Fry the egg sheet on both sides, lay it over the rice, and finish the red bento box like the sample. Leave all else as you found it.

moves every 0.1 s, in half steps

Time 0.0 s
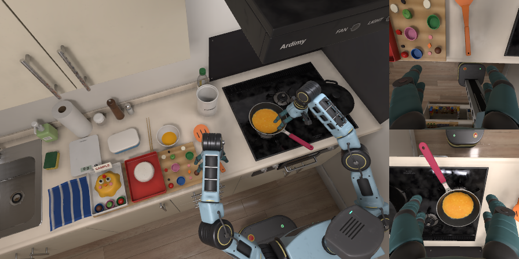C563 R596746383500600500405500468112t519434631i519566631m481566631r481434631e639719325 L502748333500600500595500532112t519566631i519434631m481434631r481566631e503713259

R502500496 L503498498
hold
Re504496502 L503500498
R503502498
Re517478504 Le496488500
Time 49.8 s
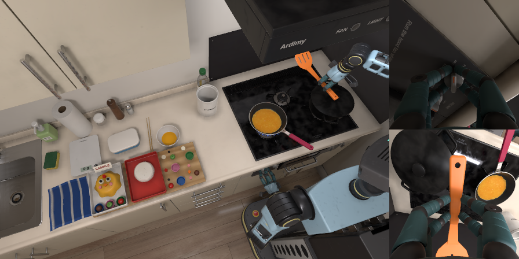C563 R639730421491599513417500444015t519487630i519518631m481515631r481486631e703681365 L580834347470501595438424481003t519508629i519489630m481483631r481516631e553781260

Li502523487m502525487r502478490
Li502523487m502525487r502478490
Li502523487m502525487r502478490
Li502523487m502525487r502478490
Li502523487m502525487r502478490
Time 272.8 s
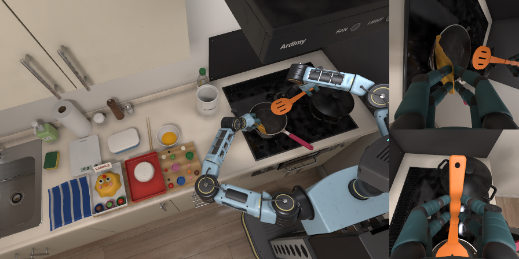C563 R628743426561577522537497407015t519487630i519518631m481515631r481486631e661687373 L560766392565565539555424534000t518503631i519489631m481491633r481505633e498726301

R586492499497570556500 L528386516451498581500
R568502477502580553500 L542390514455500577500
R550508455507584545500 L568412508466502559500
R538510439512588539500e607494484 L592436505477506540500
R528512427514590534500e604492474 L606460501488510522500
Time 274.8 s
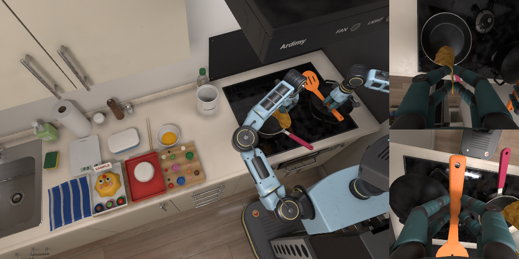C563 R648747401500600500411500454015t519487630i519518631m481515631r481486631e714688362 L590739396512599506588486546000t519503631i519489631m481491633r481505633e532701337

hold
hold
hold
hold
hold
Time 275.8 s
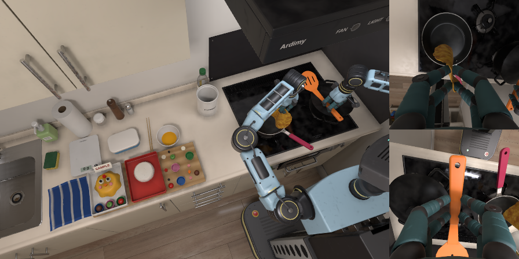C563 R647747401500600500411500454015t519487630i519518631m481515631r481486631e712688361 L589739396512599506588486546000t519502631i519489632m481491633r481505633e530701337

B499522500
B499529500
B499536500
B499542500
B499547500
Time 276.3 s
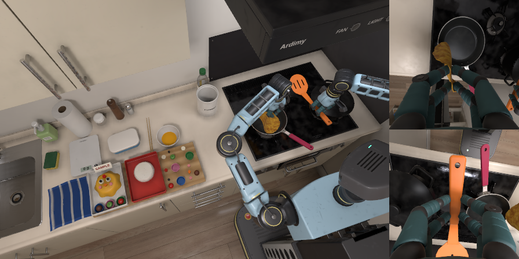C563 R631747396500600500411500454015t519487630i519518631m481515631r481486631e696688356 L572739390512599506588486546000t519502631i519488632m481491633r481505633e514701331

B499552500
B499556500
B499561500
B499565501
B499568501
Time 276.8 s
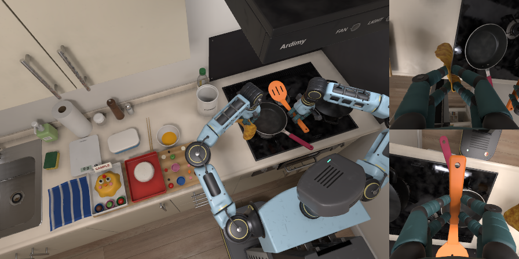C563 R602747386500600500411500454015t519487630i519518631m481515631r481486631e667688347 L543739381512599506588486546000t519502631i519488632m481491633r481505633e485701322

B498570500
B498572500
B498574500
B499574500
B499574500
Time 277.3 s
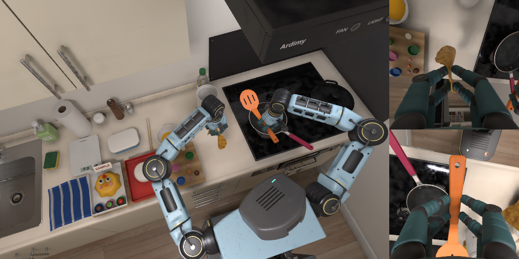C563 R569747375500600500411500454015t519487630i519518631m481515631r481486631e631688334 L510739369512599506588486546000t519502631i519488632m481491633r481505633e449701309

B499573500
B498572500
B498570500
B498568500
B499565500
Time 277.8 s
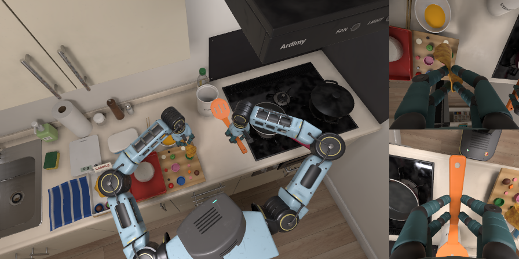C563 R529747362500600500411500454015t519487630i519518631m481515631r481486631e595688322 L470739356512599506588486546000t519502631i519488632m481491633r481505633e412701297

B499561500
B499556500
B499552500
B499547500
B499541500
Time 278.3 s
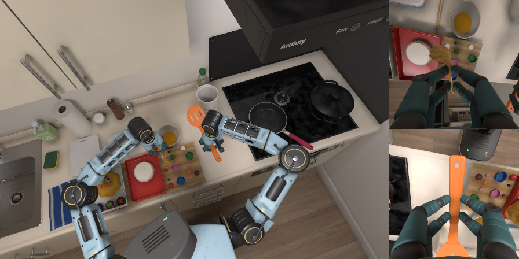C563 R503747353500600500411500454015t519487630i519518631m481515631r481486631e567688313 L444739348513599506588486546000t519502631i519488632m481491633r481505633e384701288

B499535501
B499528501
B500522500
B500515500
B500509500
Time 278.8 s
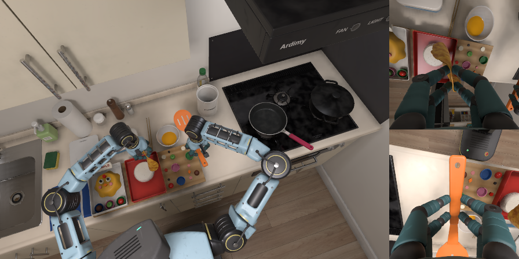C563 R487747348500600500411500454015t519487630i519518631m481515631r481486631e553688309 L428739342513599506588486546000t519502631i519488632m481491633r481505633e371701284

L503500498
hold
hold
hold
R498498497
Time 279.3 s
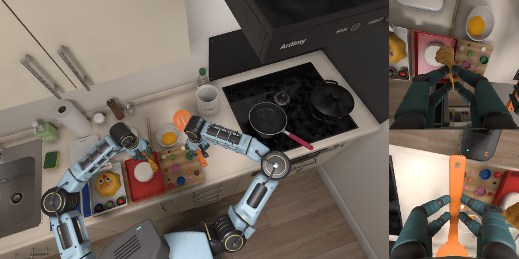C563 R487747348500600500411500454015t519487630i519518631m481515631r481486631e552688309 L428739342512599506588486546000t519502631i519488632m481491633r481505633e370701283

hold
hold
hold
hold
hold
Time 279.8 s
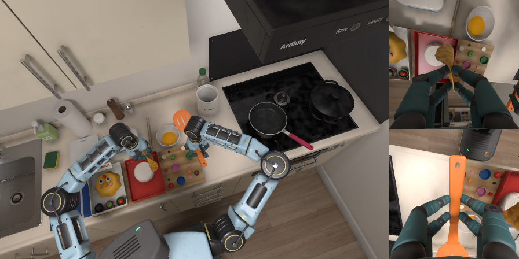C563 R486747348500600500411500454015t519487630i519518631m481515631r481486631e552688309 L428739342512599506588486546000t519502631i519488632m481491633r481505633e370701283

hold
hold
hold
hold
hold
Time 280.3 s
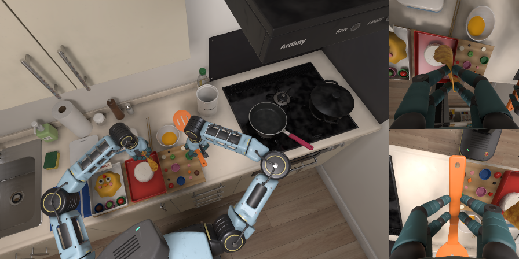C563 R486747348500600500411500454015t519487630i519518631m481515631r481486631e552688309 L428739342512599506588486546000t519502631i519488632m481491633r481505633e370701283

hold
hold
hold
hold
hold
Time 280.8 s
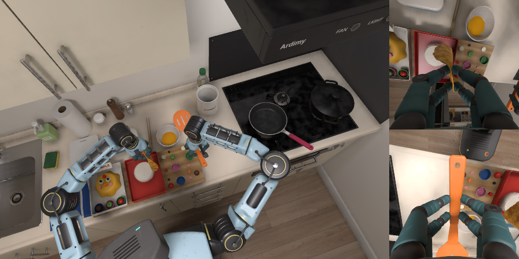C563 R486747348500600500411500454015t519487630i519518631m481515631r481486631e552688309 L428739342512599506588486546000t519502631i519488632m481491633r481505633e370701283

hold
hold
hold
hold
hold
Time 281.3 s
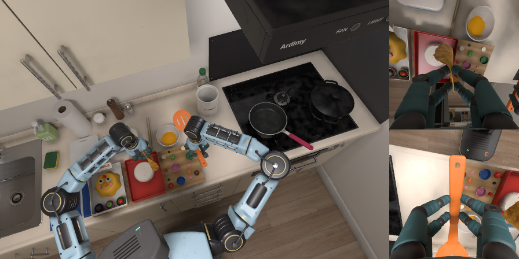C563 R486747348500600500411500454015t519487630i519518631m481515631r481486631e552688309 L428739342512599506588486546000t519502631i519488632m481491633r481505633e370701283

hold
hold
hold
hold
hold
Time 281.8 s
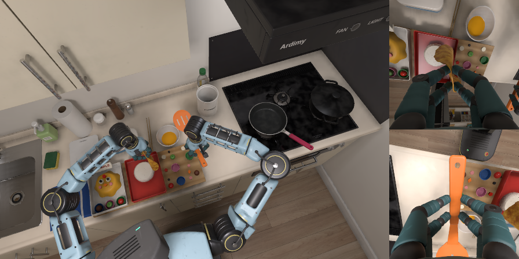C563 R486747348500600500411500454015t519487630i519518631m481515631r481486631e552688309 L428739342512599506588486546000t519502631i519488632m481491633r481505633e370701283

hold
hold
hold
hold
hold
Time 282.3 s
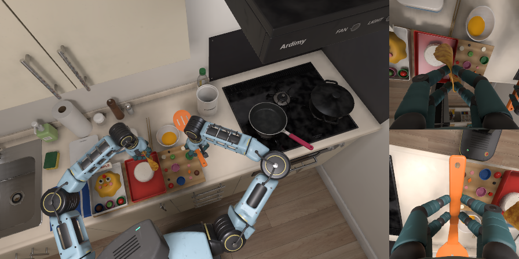C563 R486747348500600500411500454015t519487630i519518631m481515631r481486631e552688309 L428739342512599506588486546000t519502631i519488632m481491633r481505633e370701283

hold
hold
hold
hold
hold
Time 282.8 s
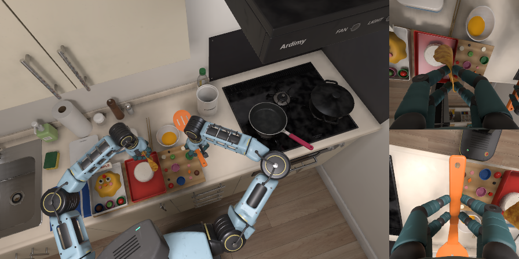C563 R486747348500600500411500454015t519487630i519518631m481515631r481486631e552688309 L428739342512599506588486546000t519502631i519488632m481491633r481505633e370701283

hold
hold
hold
hold
hold
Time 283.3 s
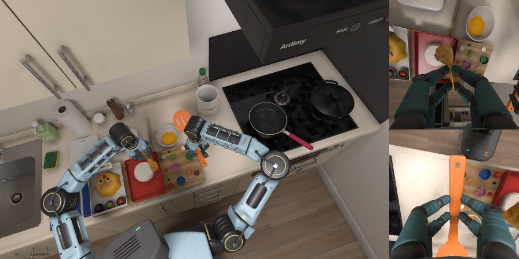C563 R486747348500600500411500454015t519487630i519518631m481515631r481486631e552688309 L428739342512599506588486546000t519502631i519488632m481491633r481505633e370701283

hold
hold
hold
hold
hold
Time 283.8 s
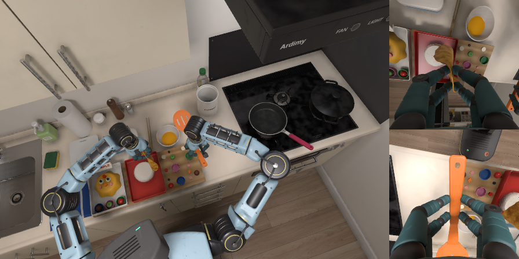C563 R486747348500600500411500454015t519487630i519518631m481515631r481486631e552688309 L428739342512599506588486546000t519502631i519488632m481491633r481505633e370701283

hold
hold
hold
hold
hold
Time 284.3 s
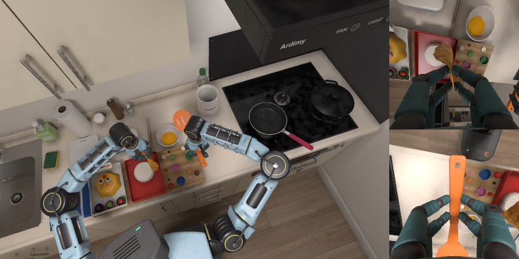C563 R486747348500600500411500454015t519487630i519518631m481515631r481486631e552688309 L428739342512599506588486546000t519502631i519488632m481491633r481505633e370701283

hold
hold
hold
hold
hold
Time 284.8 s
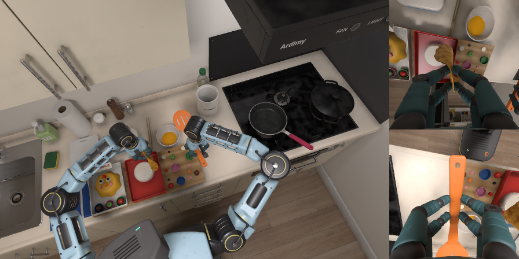C563 R486747348500600500411500454015t519487630i519518631m481515631r481486631e552688309 L428739342512599506588486546000t519502631i519488632m481491633r481505633e370701283

hold
hold
hold
hold
hold
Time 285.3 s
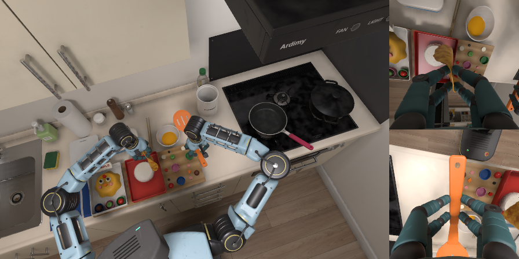C563 R486747348500600500411500454015t519487630i519518631m481515631r481486631e552688309 L428739342512599506588486546000t519502631i519488632m481491633r481505633e370701283

hold
hold
L501510497500504500500
L502524496501508502500
L503542498503514501500
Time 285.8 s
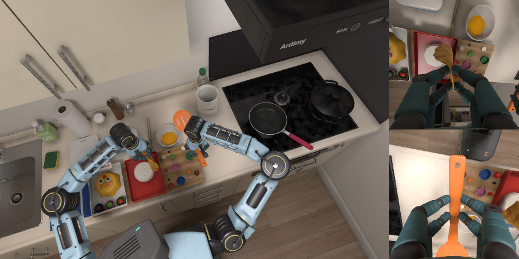C563 R486747348500600500411500454015t519487630i519518631m481515631r481486631e552688309 L428741342512599506589486544000t519502631i519488632m481491633r481505633e370701284

L506552499503518501500
L506560499503520501500
L502560496503524501500
L488552488504532500500
L470540481508540498500
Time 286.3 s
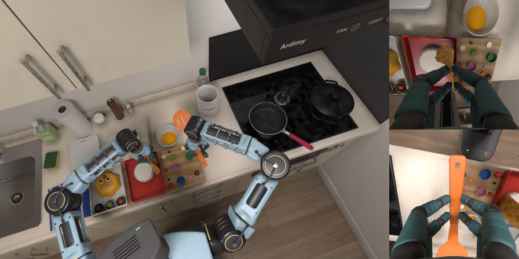C563 R486747348500600500411500454015t519487630i519518631m481515631r481486631e552688309 L429753342512599506595486529000t519502631i519488632m481491633r481505633e369707284

L455532473510542496500
L448526469510536494500
L446526470510522489500
L446528470509510485500
L447530471507498481500
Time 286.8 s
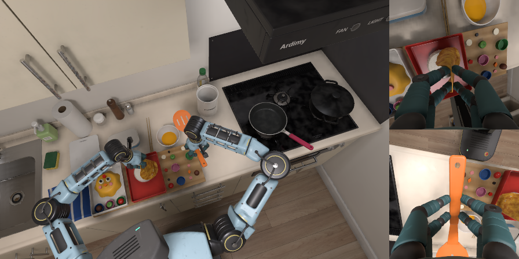C563 R486747348500600500411500454015t519487630i519518631m481515631r481486631e552688309 L420759337519598510598481506000t519502631i519488632m481491633r481505633e355713275

L450532472507490477500
L453534473505482474500
L454538474505478469500
L458540477503474467500
L460540477504474465500
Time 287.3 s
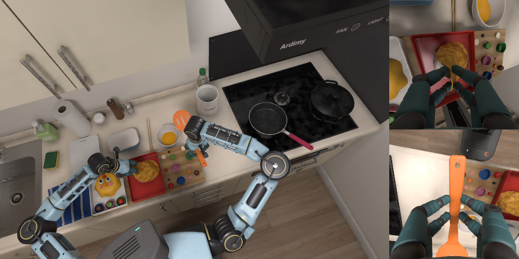C563 R486747348500600500411500454015t519487630i519518631m481515631r481486631e552688309 L409767332537591518590460516000t519502631i519488632m481491633r481505633e343721260

L466540479503474463500
L470540481501476464500
L473538483502478466500
L474536485502482468500
L477530486501484471500
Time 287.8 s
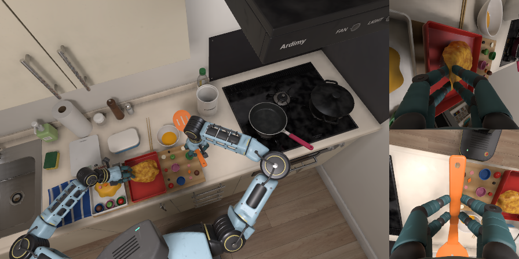C563 R486747348500600500411500454015t519487630i519518631m481515631r481486631e552688309 L403776328556578528572438529000t519502631i519488632m481491632r481505633e337727245

L482524490501488478500
L489514493502492487500
hold
L501500497
hold
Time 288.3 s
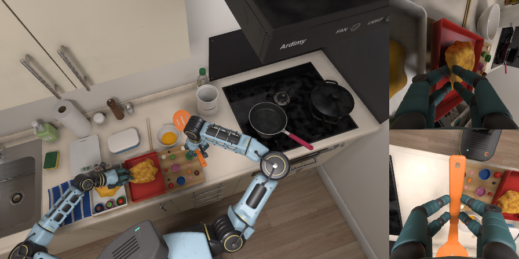C563 R486747348500600500411500454015t519487630i519518631m481515631r481486631e552688309 L400779327562572532564431533000t519502631i519488632m481491632r481505633e336729240

hold
hold
hold
hold
L502500499
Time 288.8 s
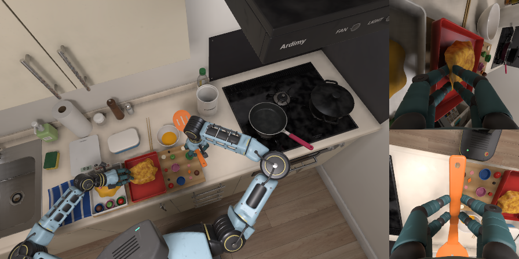C563 R486747348500600500411500454015t519487630i519518631m481515631r481486631e552688309 L400779327562572532564431533000t519502631i519488632m481491632r481505633e336729240

hold
hold
hold
hold
hold
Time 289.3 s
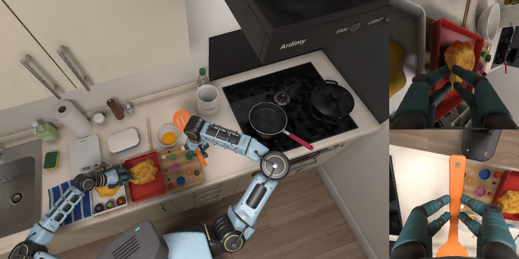C563 R486747348500600500411500454015t519487630i519518631m481515631r481486631e552688309 L400779327562572532564431533000t519502631i519488632m481491632r481505633e336729240

hold
Lm500520490
hold
hold
hold
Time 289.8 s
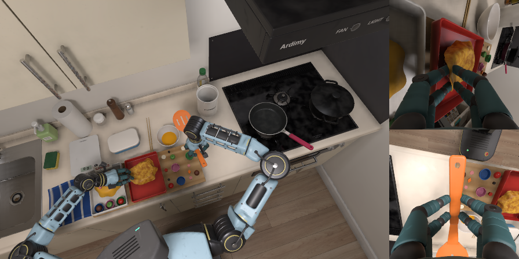C563 R486747348500600500411500454015t519487630i519518631m481515631r481486631e552688309 L400779327562572532564431533000t519502631i519488632m481491632r481505633e336729240

hold
hold
hold
hold
L502496499t500490495i500518492m500518491r500481490
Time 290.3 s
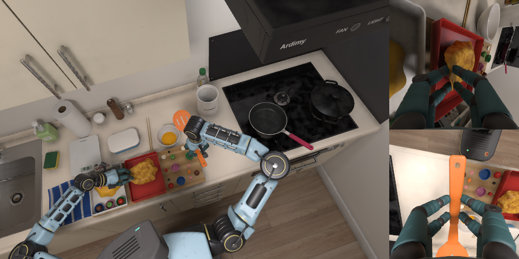C563 R486747348500600500411500454015t519487630i519518631m481515631r481486631e552688309 L400779327562572532564431533000t519502631i519488632m481491632r481505633e336729240

L502492499t500499497i500510495m500509494r500491494
L501490497t500509499i500500498m500498497r500505497
L498488497t500512500i500496499m500494499r500510498
L487482489t500512501i500494500m500493500r500511499
L472472482t500506501i500496501m500495501r500508500
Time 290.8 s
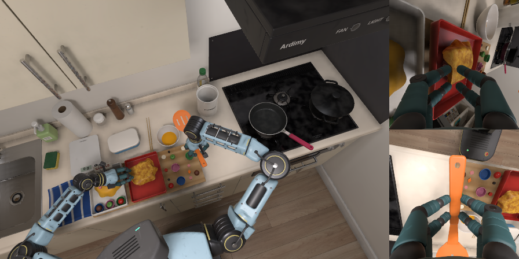C563 R486747348500600500411500454015t519487630i519518631m481515631r481486631e552688309 L400777327562572532564431533012t519514631i519486630m481486631r481513631e335729240

L457456475r500503500
L447440471
L437424470498500501500
Rt499527484i501458470m501458469r501540471 L429416473498500504500
L417414476494500509500
